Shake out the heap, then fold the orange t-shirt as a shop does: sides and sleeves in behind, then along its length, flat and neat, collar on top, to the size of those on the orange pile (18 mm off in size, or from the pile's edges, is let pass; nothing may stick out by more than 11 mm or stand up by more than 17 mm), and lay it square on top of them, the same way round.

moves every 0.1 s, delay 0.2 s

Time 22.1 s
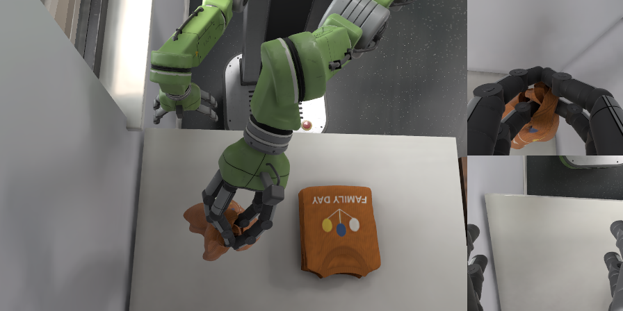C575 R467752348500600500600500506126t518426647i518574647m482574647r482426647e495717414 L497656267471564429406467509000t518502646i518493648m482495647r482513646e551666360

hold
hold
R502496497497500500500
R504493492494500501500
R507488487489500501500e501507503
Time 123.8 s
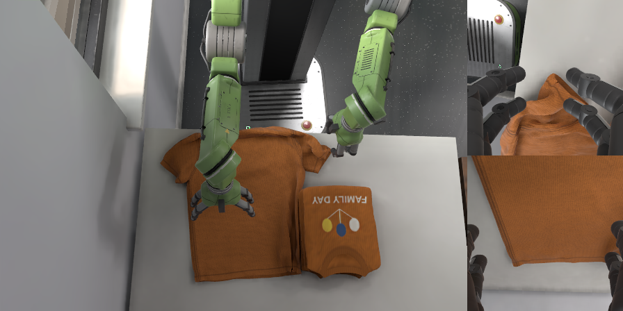C575 R492772289501597475600501507126t518425647i518574647m482574647r482426647e493723381 L571784341500600500517500401040t518528646i518472647m482472646r482528646e592727415

R506524494 L492487493500507500500
R505524494500500500500 L488487490500508500500
R504524495500500500500 L486486488500508500500
R504520496501500500500 L488488490500506500500
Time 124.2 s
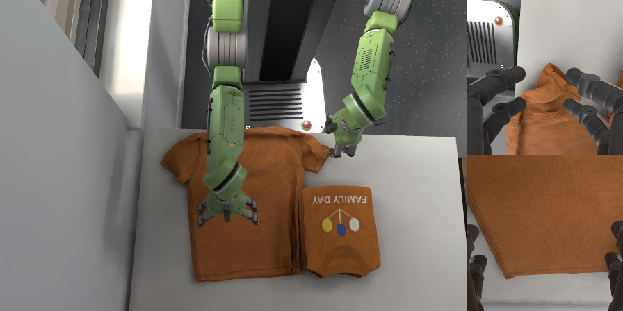C575 R495782285501597477600500505126t518426647i518574647m482574647r482426647e494723377 L569779339500600500509500400040t518528646i518472647m482472646r482528646e591725412

R502514498 L491491492500505500500
R501507500 L495496496
hold
hold
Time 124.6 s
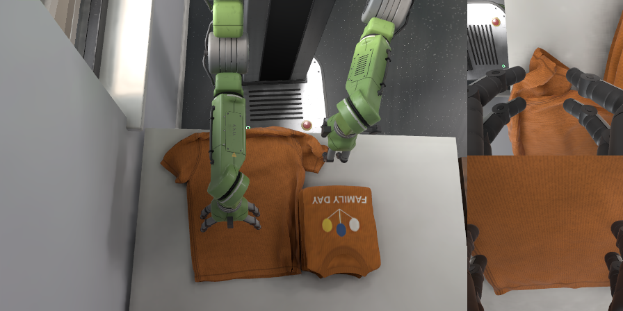C575 R496790283501598478600500506126t518426647i518574647m482574647r482426647e495722374 L564774334500600500500500400040t518528646i518472647m482472646r482528646e589724406

L501499502
hold
R500501501
R500503501
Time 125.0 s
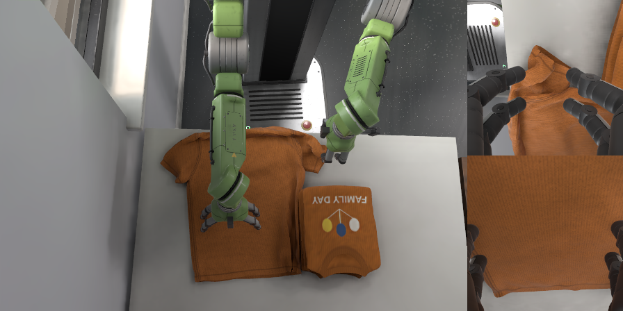C575 R496791283501597478600500506126t518426647i518574647m482574647r482426647e495722374 L563774333500600500499500400040t518528646i518472647m482472646r482528646e589724406

R500504501
R500503501
R500503501
R501503500
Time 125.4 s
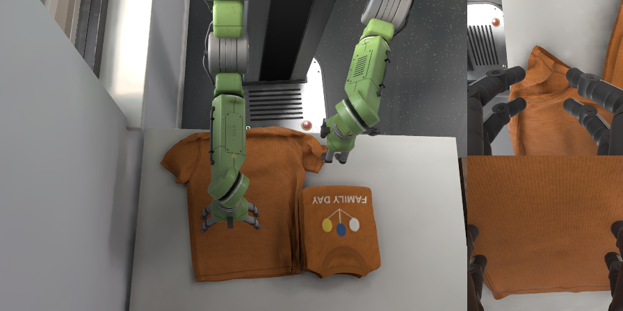C575 R496792283501598478600500506126t518426647i518574647m482574647r482426647e495722374 L563774333500600500499500400040t518528646i518472647m482472646r482528646e589724406

R501504500
R500503501
R500504501
R500504501
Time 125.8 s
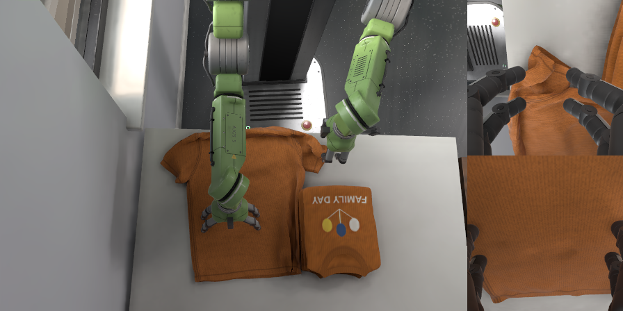C575 R496794283501598478600500506126t518426647i518574647m482574647r482426647e495722374 L563774334500600500499500400040t518528646i518472647m482472646r482528646e589724406

R500503501
R500503501
R500504501
R501504501
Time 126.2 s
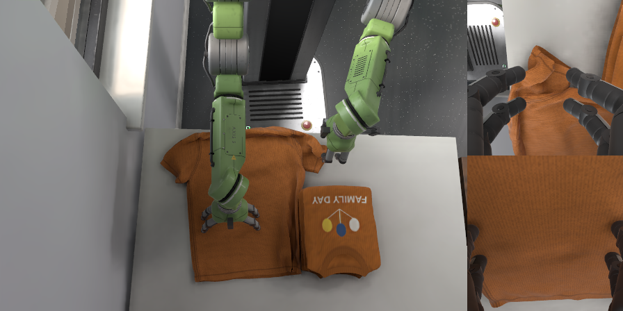C575 R496796283501598478600500506126t518426647i518574647m482574647r482426647e495722373 L563774333500600500499500400040t518528646i518472647m482472646r482528646e589724406

R501504501t500501500
R500506502i500499500
R500499501
hold
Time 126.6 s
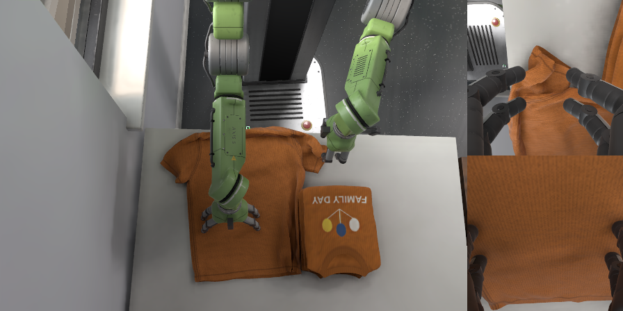C575 R496797283501597478600500506126t518425647i518575646m482574647r482426647e495722373 L563774334500600500499500400040t518528646i518472647m482472646r482528646e589724406

Ri500498501
Rt501502500
hold
hold
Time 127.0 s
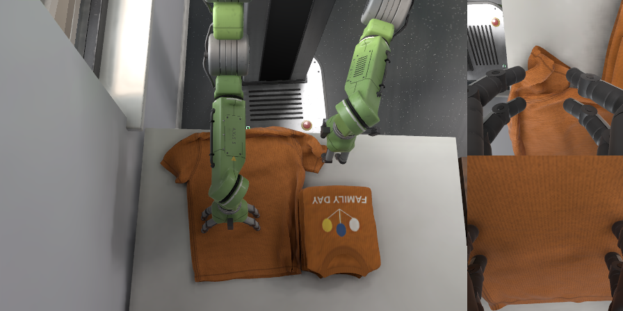C575 R496797283501598478600500506126t518425646i518575646m482574647r482426647e495722373 L563774333500600500499500400040t518528646i518472647m482472646r482528646e589724405

R500500502
R500501501
hold
R500502501t500500501
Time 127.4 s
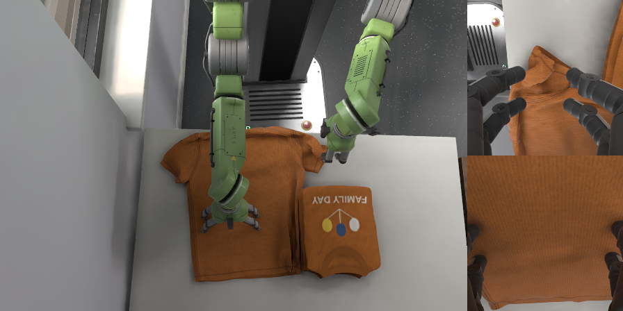C575 R496797283501597478600500506126t519427646i518574647m482574647r482426647e495722373 L563774334500600500499500400040t518528646i518472647m482472646r482528646e589724406

Rt499500501
R498501500
R495501498500501500500
R493501496500502500500i500498501
R492501495499503500500i500497501
